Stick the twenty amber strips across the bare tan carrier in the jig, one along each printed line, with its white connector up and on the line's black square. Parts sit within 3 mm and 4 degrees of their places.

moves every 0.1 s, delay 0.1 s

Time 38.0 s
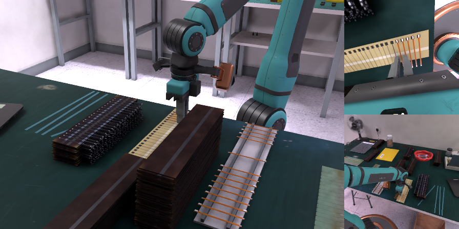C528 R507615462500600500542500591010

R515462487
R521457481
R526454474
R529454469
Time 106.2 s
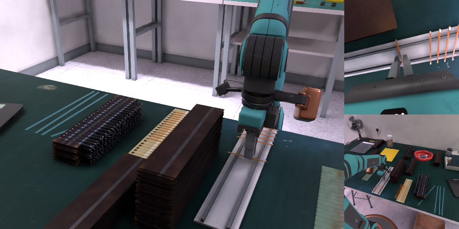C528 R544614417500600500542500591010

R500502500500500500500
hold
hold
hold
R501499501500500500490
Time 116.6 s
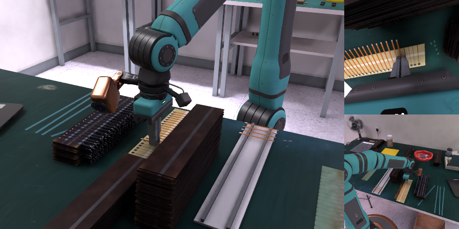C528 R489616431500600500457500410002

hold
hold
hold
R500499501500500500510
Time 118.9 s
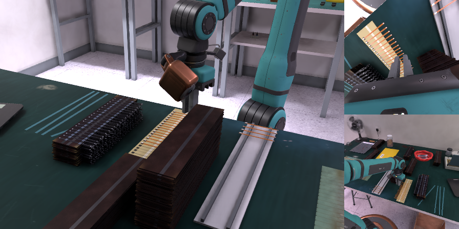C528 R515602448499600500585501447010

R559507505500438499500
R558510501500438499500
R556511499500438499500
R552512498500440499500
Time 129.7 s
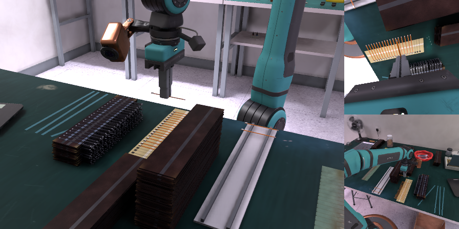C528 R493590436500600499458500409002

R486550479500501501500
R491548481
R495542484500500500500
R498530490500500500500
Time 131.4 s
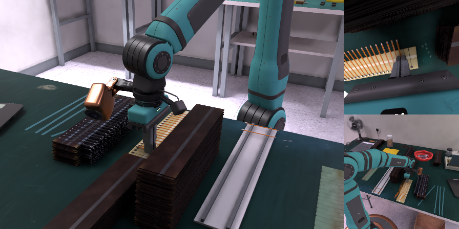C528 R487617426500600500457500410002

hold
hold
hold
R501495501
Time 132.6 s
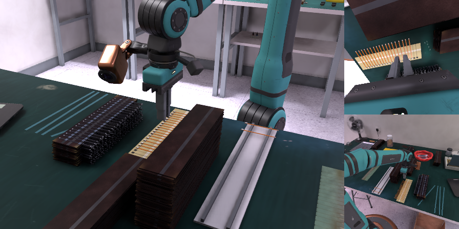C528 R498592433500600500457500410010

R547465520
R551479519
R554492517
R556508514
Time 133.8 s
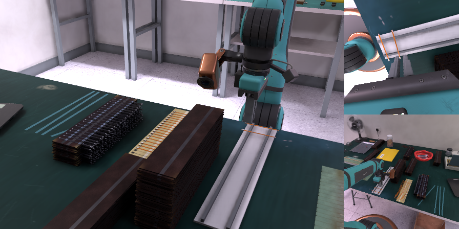C528 R551609444499600500457500410010

R512519500
R505511500
R502506500
R501503500500499500500
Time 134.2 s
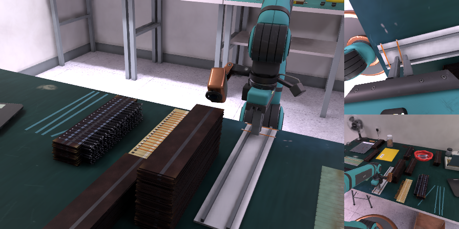C528 R554614444500600500457500410010

hold
hold
hold
R500500501500500500490
hold
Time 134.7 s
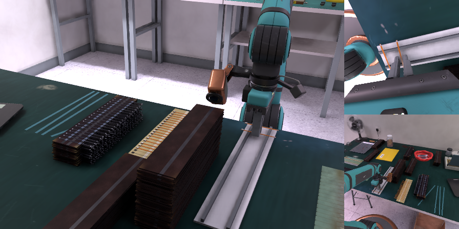C528 R554615444500600500458500409010

hold
hold
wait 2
R500495500
R499490500
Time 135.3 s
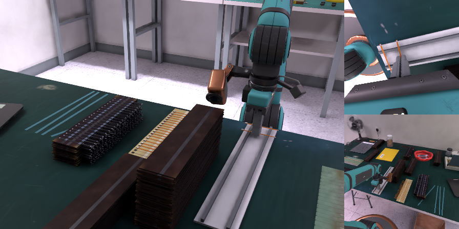C528 R554615444500600500458500409002

R494481501
R487474501
R477467501
R469463501
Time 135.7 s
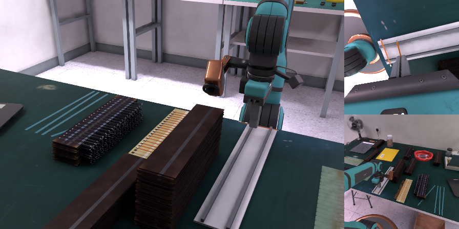C528 R550606444500600500458500409002

R460459500
R454459499
R449461498
R447465497
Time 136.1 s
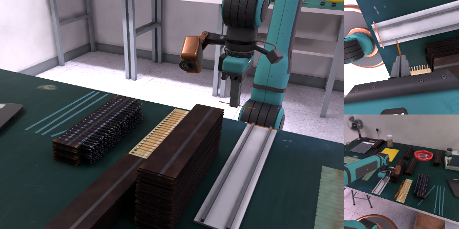C528 R533591444501600500458500409002

R444470495
R442476493
R442485491
R444494489
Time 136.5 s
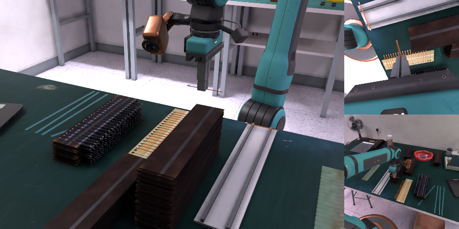C528 R512582441501600500458500409002

R449506486500501501500
R454518483
R462531480
R468542478
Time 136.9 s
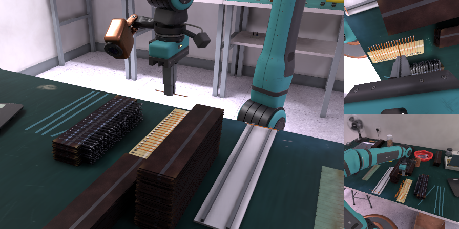C528 R494587435500600500457501410002

R477549478
R483552478
R490549481
R494544484
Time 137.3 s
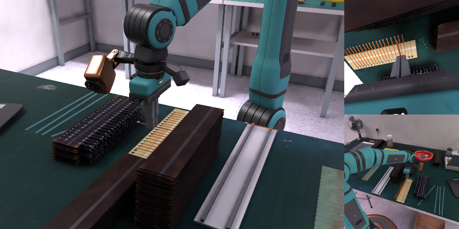C528 R487606427500600501457501410002

R498532489
R499521494
R500510498
R501505500
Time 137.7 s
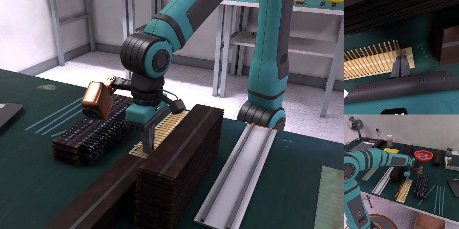C528 R486616424500600500457500410002

R501502500
hold
hold
hold
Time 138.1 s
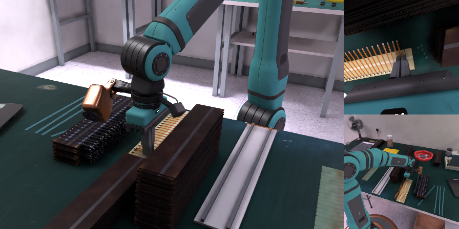C528 R486617423500600500457500410002

R501499501500500500510
R501499501500500500508
hold
hold
hold
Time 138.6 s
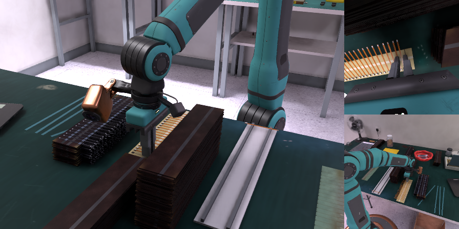C528 R486617424500600500457500410010

hold
R501495500
R502490501
R505486506
R510485513
R517484522
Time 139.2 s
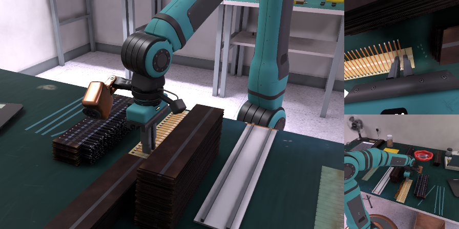C528 R487614425500600500457500410010

R524484528
R532483534
R537484536
R543486537
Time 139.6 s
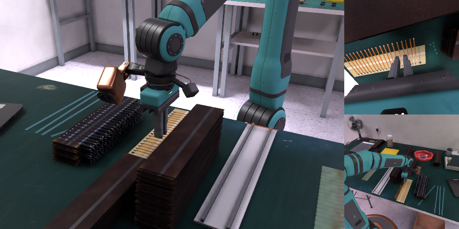C528 R496608435500600500457500410010

R548489536
R553492531
R556495526
R558499519
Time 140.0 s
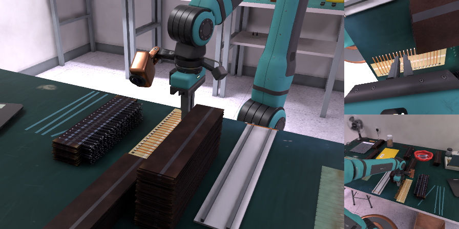C528 R514604448499600500457500410010

R559502515500499499500
R558505510
R556508507
R553510503
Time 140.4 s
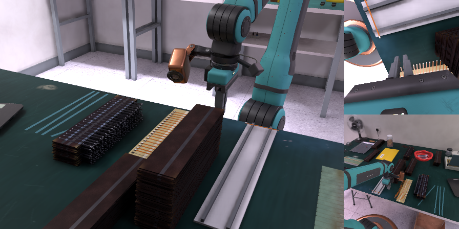C528 R536606453499600500458500409010

R549512501
R542512499
R533512498
R522512498
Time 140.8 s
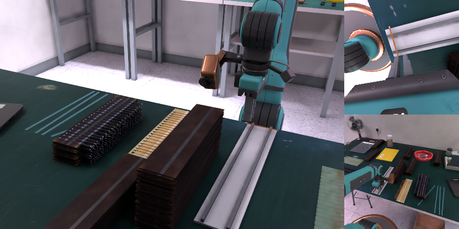C528 R553610454499600500458500409010

R513511498
R506509499
R502506500
hold
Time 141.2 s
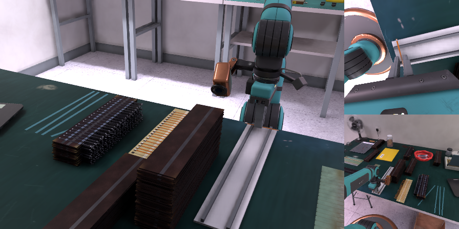C528 R558614453500600500458500409010

hold
hold
R500499500500500500490
hold
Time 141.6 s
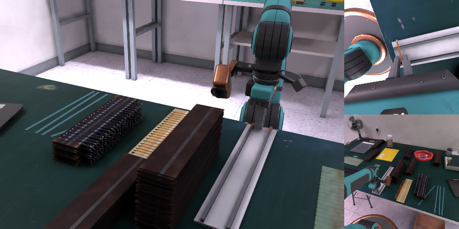C528 R558615453500600500458500409008

hold
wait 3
R500495500
R499490500
R492482500
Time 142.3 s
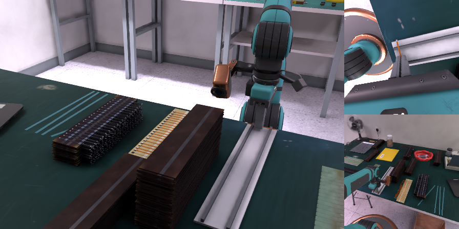C528 R558614453500600500458500409002

R483476499
R471469498
R461465497
R453463496
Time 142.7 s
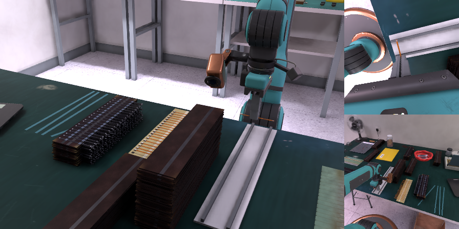C528 R550605452501600500458500409002

R449463495
R446465494
R444468493
R442473491
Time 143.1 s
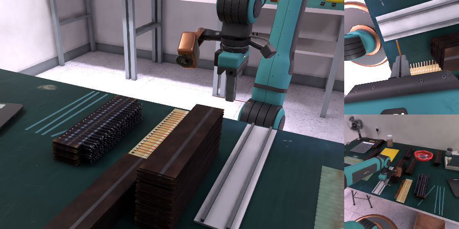C528 R531591450501600500458500409002

R441477489
R441484485
R441492482
R445504478
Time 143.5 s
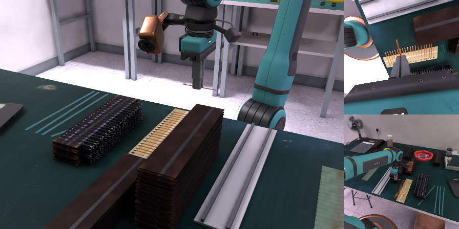C528 R510583446501600500458500409002

R451516474
R460529470
R468539468
R476547468
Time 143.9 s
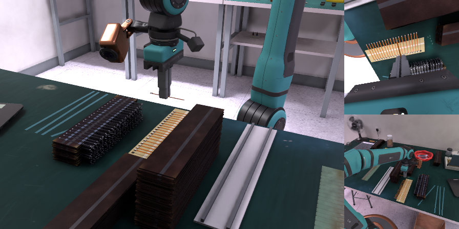C528 R492590436501600500458501409002

R482550469
R488548472
R493543477
R497531484499501501500
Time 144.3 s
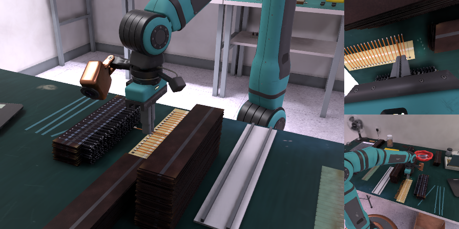C528 R485608424501600501458501409002

R500520491
R501511497
R501506499500500500500
R501503500
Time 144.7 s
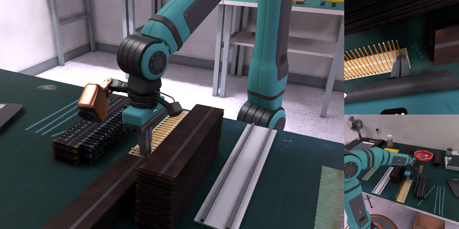C528 R484616421500600500457500410002

R501500500
hold
hold
hold
R501499501500500500510
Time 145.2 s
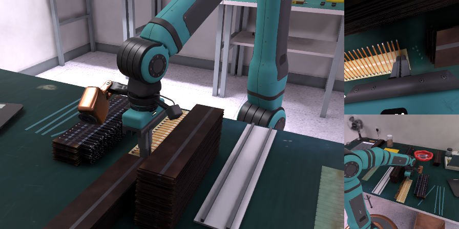C528 R484617421500600500457500410002

R501499501500500500508
hold
hold
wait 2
R501496500
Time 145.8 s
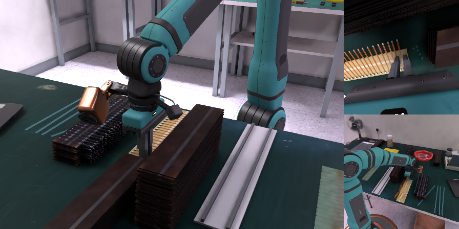C528 R484617421500600500457500410010

R501493501
R501493503
R501496505
R501500505
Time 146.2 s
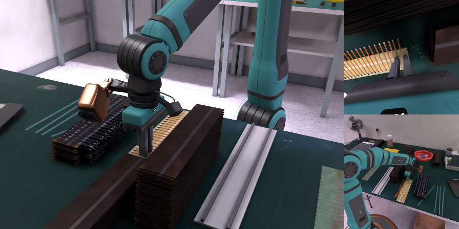C528 R484615422500600500457500410010

R501503503
R501502502
hold
hold
